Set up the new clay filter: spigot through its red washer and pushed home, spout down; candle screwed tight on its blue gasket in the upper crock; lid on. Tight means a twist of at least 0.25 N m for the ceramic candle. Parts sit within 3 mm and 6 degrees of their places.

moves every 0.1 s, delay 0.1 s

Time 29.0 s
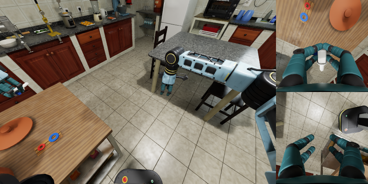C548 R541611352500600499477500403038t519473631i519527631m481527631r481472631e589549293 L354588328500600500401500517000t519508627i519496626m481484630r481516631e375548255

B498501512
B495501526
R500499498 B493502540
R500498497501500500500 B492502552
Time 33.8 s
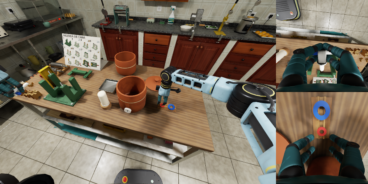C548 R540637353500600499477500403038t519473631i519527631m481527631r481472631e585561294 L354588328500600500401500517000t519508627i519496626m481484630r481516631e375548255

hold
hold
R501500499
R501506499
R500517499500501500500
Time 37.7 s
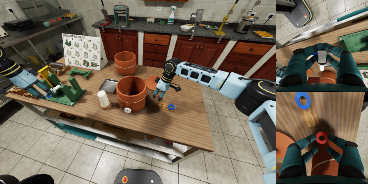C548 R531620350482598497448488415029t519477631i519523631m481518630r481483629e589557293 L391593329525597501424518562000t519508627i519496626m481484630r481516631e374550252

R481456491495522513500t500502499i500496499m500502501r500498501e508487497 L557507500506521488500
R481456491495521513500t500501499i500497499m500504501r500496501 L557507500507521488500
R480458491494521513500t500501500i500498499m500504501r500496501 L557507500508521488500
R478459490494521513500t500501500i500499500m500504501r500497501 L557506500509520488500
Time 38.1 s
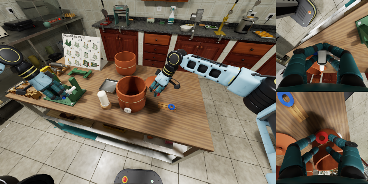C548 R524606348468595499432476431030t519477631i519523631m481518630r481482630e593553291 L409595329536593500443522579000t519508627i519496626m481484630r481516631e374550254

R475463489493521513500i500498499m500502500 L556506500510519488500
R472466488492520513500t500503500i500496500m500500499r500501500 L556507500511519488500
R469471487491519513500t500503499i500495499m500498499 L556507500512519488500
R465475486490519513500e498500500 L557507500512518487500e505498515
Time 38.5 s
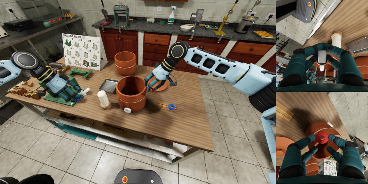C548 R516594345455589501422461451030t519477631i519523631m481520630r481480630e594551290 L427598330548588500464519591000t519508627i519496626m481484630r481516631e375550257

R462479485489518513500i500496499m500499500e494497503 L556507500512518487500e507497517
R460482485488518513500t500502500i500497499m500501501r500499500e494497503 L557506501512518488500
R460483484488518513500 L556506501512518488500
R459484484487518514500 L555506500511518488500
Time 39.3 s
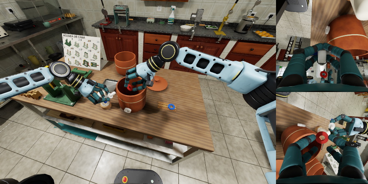C548 R489583336433574503426433496030t519477631i519524631m481520631r481480630e590550292 L459602330567575497503502600000t519508627i519496626m481484630r481516631e379550268

R471512494496505505500e483505508 L505500499
R478514497 L502499499500500499500
R487511499
hold
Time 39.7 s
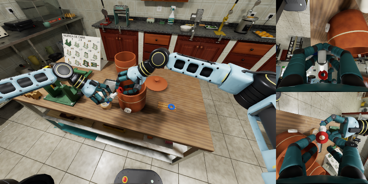C548 R480586335429571503429429504031t519477631i519524631m481521631r481479630e586551294 L461602330568573497505500600000t519508627i519496626m481484630r481516631e380551270

hold
R501501498
hold
hold
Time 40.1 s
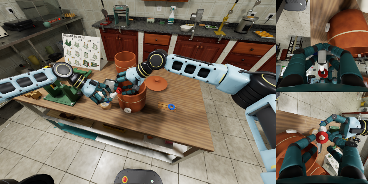C548 R479587335429570504430429504031t519477631i519524631m481521631r481479630e584552295 L461602330568573497505500600000t519508627i519496626m481484630r481516631e380551270

R499501498501500501500m500501500 L501500499
R497503497
R494506497501500502500
R493507497
R493507497
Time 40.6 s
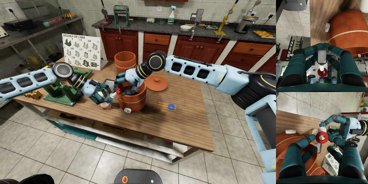C548 R478588334428570504430428503031t519477631i519524631m481522631r481479630e584552295 L461602331568573497505500600000t519508627i519496626m481484630r481516631e380551270

R493507498
R492508499
R491509499
R491509499
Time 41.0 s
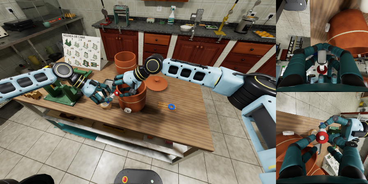C548 R475590334428569504431428503031t519477631i519524631m481522631r481479630e583554296 L461602331568573497505500600000t519508627i519496626m481484630r481516631e380551270

R493508499
R496505499
hold
hold
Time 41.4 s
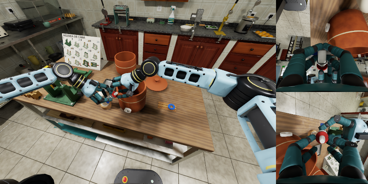C548 R472593334428569504431428503031t519477631i519524631m481522631r481479630e580555296 L461602331568573497505500600000t519508627i519496626m481484630r481516631e380551270

hold
Ri500499500
Rt500501500
Rt500499500i500501500m500501500r500499500
Rt500496500i500503500m500504500r500496500
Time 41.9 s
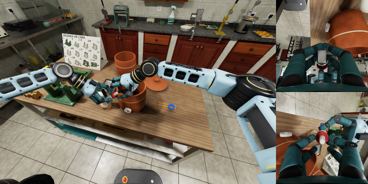C548 R472593334428569504431428503031t519477631i519524631m481522631r481479630e580555296 L461602331568573497505500600000t519508627i519496626m481484630r481516631e380551270

Rt500494500i500505500m500506500r500494500
Rr500494500
Rm500504500r500495500
hold
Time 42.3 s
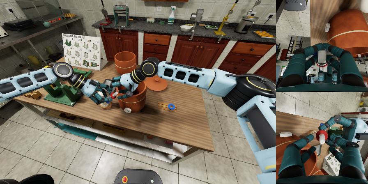C548 R472593334428569504431428503041t519471631i519528631m481527631r481474631e580555296 L461602331568573497505500600000t519508627i519496626m481484630r481516631e380551270

R502499499
R506495498 L502502497498497500500
R512489498 L502506495494495500500
R521481498499501500500 L503511492490490500500
R530478499498503499500t500495500i500506500m500506501r500494501e521488492 L504515489486487500500e501502500
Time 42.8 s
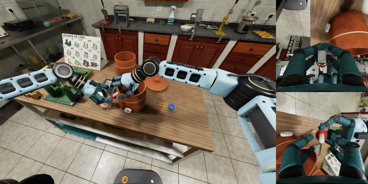C548 R473592334428569504431428503042t519471631i519529631m481529631r481471631e581555296 L461603330568573497502502600000t519508627i519496626m481484630r481516631e380551270

R537485500495507496500t500493500i500508500m500508501r500492501e524487490 L505518488483485501500e501501500
R542496503491512493500m500507500e523486489 L505519488482484501500
R544507504488516491500r500496500 L505520488482484501500
R544512506486518490500 L505519488482484501500
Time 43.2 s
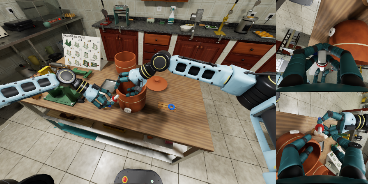C548 R483587334430571506429430511054t519465631i519535632m481535632r481465631e588551293 L462608327569573495487519597000t519508627i519496626m481484630r481516631e380552270

R544514506486519490500 L505519487482484501500
R543514506485519490500 L505519487482483501500
R543514506486519490500 L504520487482483501500
R543514506486519489500 L504520488481483501500
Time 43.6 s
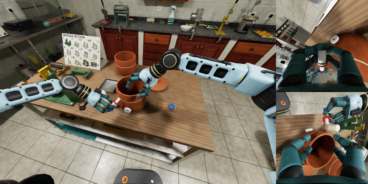C548 R497591337439579508427441536056t519464631i519537631m481536631r481464631e595548289 L464614323569572493470538588000t519508627i519496626m481484630r481516631e380553270

R543515506486519489500e509493494 L504520488481484501500e502502506
R543516506486519489500e508493494 L505520488481484501500
R543517506487519489500e506493495 L505519488482484501500
R542519506488520489500 L504520487482484502500
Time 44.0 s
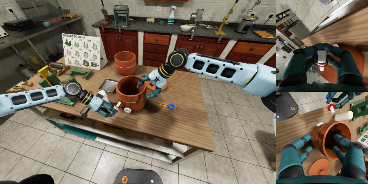C548 R511597339450587506432457559057t519464631i519537631m481537631r481464631e598547287 L465621320570571490455554571000t519508627i519496626m481484630r481516631e380554270

R540521505489521489500 L504519487482484502500
R538523505491522489500 L504519488482484502500
R537525505493522489500 L504519488481484502500
R536528505494523489500 L506520489481485502500e506502510
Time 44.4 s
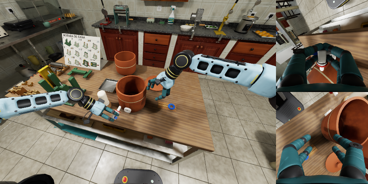C548 R524603341462592504443473578057t519464631i519537631m481537631r481464631e600545285 L466627316570570489443565550000t519508627i519496626m481484630r481516631e381555271

R535529504495523489500 L512522494482487502500
R534530504495523489500 L519524500483490503500
R534530504495523489500 L522522505486494503500
R535530505495523489500 L521518506490497503500
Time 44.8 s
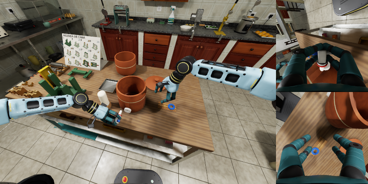C548 R536613343474596506462484591057t519464631i519537631m481537631r481464631e602546284 L469635314571569485436572526000t519508627i519496626m481484630r481516631e384557276

R535530505496523489500 L515511505494499502500
R534530504496523489500
R534530504496523489500e494505505
R533529504496522489500e492506507
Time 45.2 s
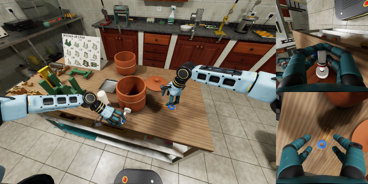C548 R547623344487599506486493599057t519464631i519537631m481537631r481464631e602548284 L475639316569569480433572517000t519508627i519496626m481484630r481516631e389560282

R533529505496522489500e489506509
R533529505496522490500
R529526504496520491500
R523520503497516493500
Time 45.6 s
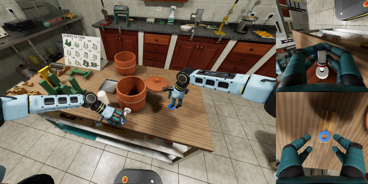C548 R558633346500600502510498600057t519464631i519537631m481537631r481464631e599550286 L475640316569569480433572517000t519508627i519496626m481484630r481516631e390560283

R515512501
hold
hold
hold
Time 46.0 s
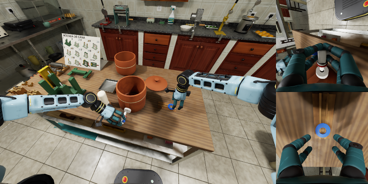C548 R564638347506600498523500597057t519464631i519537631m481537631r481464631e598552287 L475640316569569480433572517000t519508627i519496626m481484630r481516631e389560283

R500499499500500499500
hold
hold
hold
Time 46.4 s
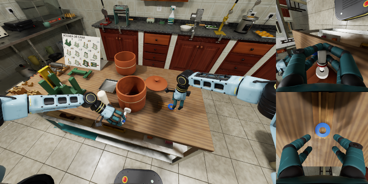C548 R564638347507600498524500597057t519464631i519537631m481537631r481464631e597552288 L475640316569569480433572517000t519508627i519496626m481484630r481516631e389560283

hold
hold
L499499498
R499500499
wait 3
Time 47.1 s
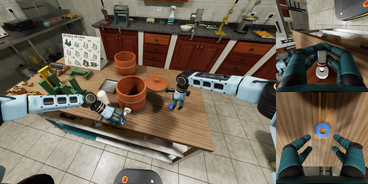C548 R564638347507600498524500597057t519464631i519537631m481537631r481464631e597552288 L475639315569569480433572517000t519508627i519496626m481484630r481516631e389560282

hold
L502502501
L504503503499500499500
L506504505
L506504507
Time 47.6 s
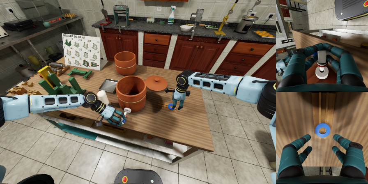C548 R564638347507600498524500597057t519464631i519537631m481537631r481464631e597552288 L475640316570569479433573517000t519508627i519496626m481484630r481516631e390560283

L505502509
L504501510e507507506
L504500512e508509506
L504500515e510509508
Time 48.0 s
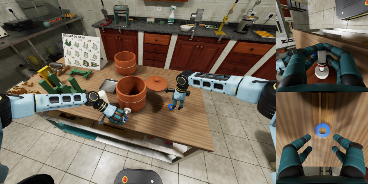C548 R564638347507600498524500597057t519464631i519537631m481537631r481464631e597552288 L477641319570568479434573517000t519508627i519496626m481484630r481516631e392562285

L504500515e510507508
L504500513e509503508
hold
hold
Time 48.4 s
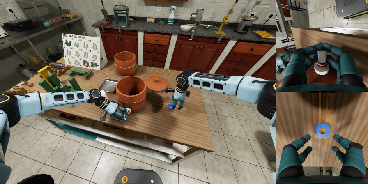C548 R564638347507600498524500597057t519464631i519537631m481537631r481464631e597552288 L478641324570568479434573517000t519508627i519496626m481484630r481516631e394564287

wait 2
Li500507496
Lt500501500i500500499m500513494r500486494
Lt500513503i500486504m500499499r500501499
Lt500520503i500476505m500488500r500512500
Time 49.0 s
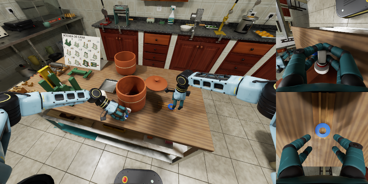C548 R564638347507600498524500597057t519464631i519537631m481537631r481464631e597552288 L478641324570568479434573517000t519508627i519496626m481484631r481516631e395564288

Lt500520503i500474505m500487501r500514500
Lt500512501i500479502m500488500r500513500
Li500491500m500494500r500506500
Lt500501500i500498500m500498500
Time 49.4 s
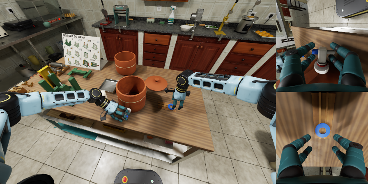C548 R564638347507600498524500597057t519464631i519537631m481537631r481464631e597552288 L478641324570568479434573517040t519529631i519472631m481472631r481528631e395564288

hold
L500499500501501504500
L501498501502501508500i500501500
L502497501503500514500
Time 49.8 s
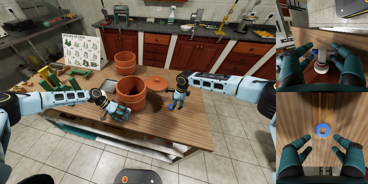C548 R564638347507600498524500597057t519464631i519537631m481537631r481464631e597552288 L478641325569570479433572517044t519530631i519470631m481470631r481530631e395563288

L503497500505500519500
L503497498506500522500
L502497498507499523500
L502497498508499523500e522472516
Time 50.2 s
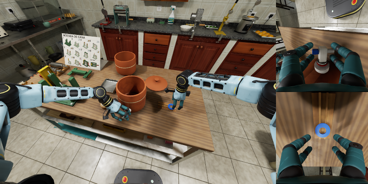C548 R564638347507600498524500597057t519464631i519537631m481537631r481464631e597552288 L479641325554583483420556521043t519530631i519470631m481470631r481530631e398557291

L502498499509499523500e523477515
L502499498510499523500e524481514
L503499498511498523500e524485513
L503499498511498522500e525490513
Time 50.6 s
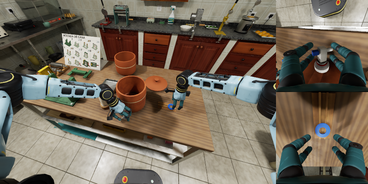C548 R564638347507600498524500597057t519464631i519537631m481537631r481464631e597552288 L479641324531595492408532524043t519530631i519470631m481470631r481530631e404548296

L503499498512498522500e527494513
L503499498512499522500e528497513
L503500497512500522500
L502500497512500522500
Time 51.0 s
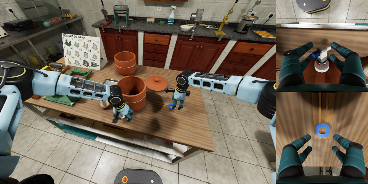C548 R564638347507600498524500597057t519464631i519537631m481537631r481464631e597553288 L479641324508600504403506525043t519530631i519470631m481470631r481530631e412546300

L502500496512500522500t500497500i500503500m500503500r500497500
L502500496512500522500t500495499i500508499m500508499r500493499
L502501497512501521500t500497500i500503500m500503500r500497500
L501501497510501518500t500493499i500511498m500511498r500489498
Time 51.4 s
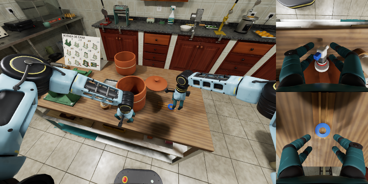C548 R564638347507600498524500597057t519464631i519537631m481537631r481464631e597553288 L479642324484597517405480524036t519527630i519474631m481474631r481527631e424544303

L501501498508501514500t500500501i500499501m500499501r500501501
L500500498505501509500
Li500495501m500495501
hold
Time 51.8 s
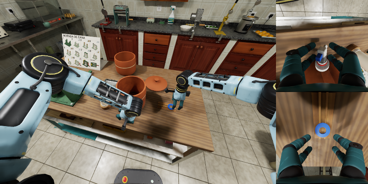C548 R564638347507600498524500597057t519464631i519537631m481537631r481464631e597553288 L479642324470592526410464523033t519525631i519475631m481476631r481525631e435544305

Lt500501500r500501500
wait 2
L499499499
Lt500493500i500506500m500506500r500494500
L498499500t500496499i500503499m500503499r500497499
Lt500492498i500513497m500513497r500487497
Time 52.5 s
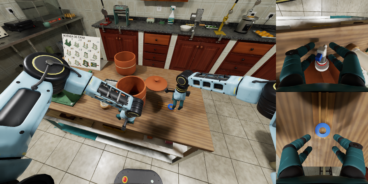C548 R564638347507600498524500597057t519464631i519537631m481537631r481464631e597553288 L479642324469591526410463523032t519523631i519476631m481476631r481524631e436544305

Lt500495500i500505500m500505500r500495500
hold
Lt500497501i500502501m500497501r500503501
Lt500496500i500503500
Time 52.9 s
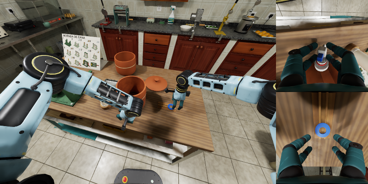C548 R564638347507600498524500597057t519464631i519537631m481537631r481464631e597553288 L479642324469591526410463523020t519518631i519482631m481481631r481519631e436544305

Lt500496498i500505498m500507498r500494498
Lt500490496i500516494m500519494r500481494
Lt500484492i500524488m500529487r500472487
Lt500486493i500523488m500528486r500472486
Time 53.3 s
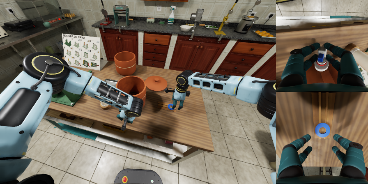C548 R564638347507600498524500597057t519464631i519537631m481537631r481464631e597553288 L479642324469591526410463523003t519510628i519491628m481483630r481517630e436544305

L499500499499500497500t500491496i500514492m500527487
L499500499498500493500i500513493m500526487r500473487
L498499499496500487500
L497499499495500482500t500493496i500512493r500474487
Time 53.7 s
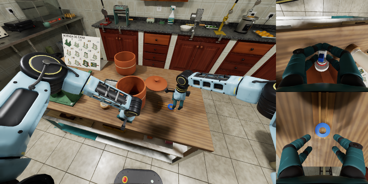C548 R564638347507600498524500597057t519464631i519537631m481537631r481464631e597553288 L479642324473593525409467524000t519507627i519496626m481484630r481517630e434544305

L497499500495500478500t500493497i500511494m500524488r500475488
L497499500494500477500t500499499i500504498m500516493r500483493
L497499500494500477500t500506502i500494502m500506498r500493498e450514485
L497499501494500477500t500508503i500490503m500503499r500496499
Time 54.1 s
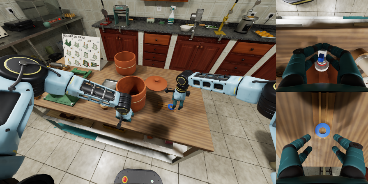C548 R564638347507600498524500597057t519464631i519537631m481537631r481464631e597553288 L479642324494598519404490525000t519508627i519495626m481484630r481517630e421544303

R500499499 L498500502496500481500i500491503r500496499
L498501503497500486500t500497499i500503499m500513495r500486495
L499501504499500492500t500488494i500516492m500524489r500476489
L500501503499500496500t500485493i500521489m500527487r500472486
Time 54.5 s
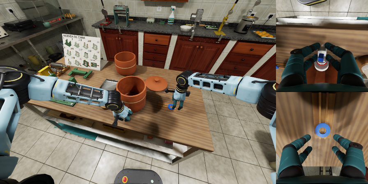C548 R564638347507600498524500597057t519464631i519537631m481537631r481464631e597553288 L479642325514598514404510525005t519512629i519490628m481483630r481517631e409549298

Li500516491m500527487
Li500513493
L500501501t500492497
hold
hold
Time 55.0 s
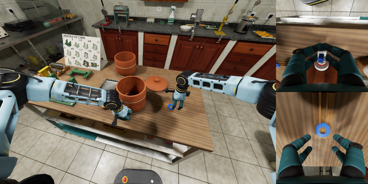C548 R564638347507600498524500597057t519464631i519537631m481537631r481464631e597553288 L479642326517598513404513525000t519507627i519496626m481484630r481516630e407550298

hold
Lt500494497i500510495m500523489r500477489
Lt500504501i500498501m500511496r500489496
Lt500514503i500485504m500497500r500503500
Lt500518504i500480505m500492501r500509501
Li500480505m500491501r500510501
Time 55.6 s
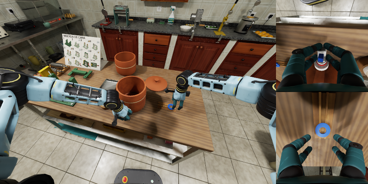C548 R564638348507600498524500597057t519464631i519537631m481537631r481464631e597553288 L479642326517598514404513525008t519514629i519490628m481481630r481517630e407550298

Li500484503m500492501
Li500494501m500497500r500503500
Li500499500
Lm500501500
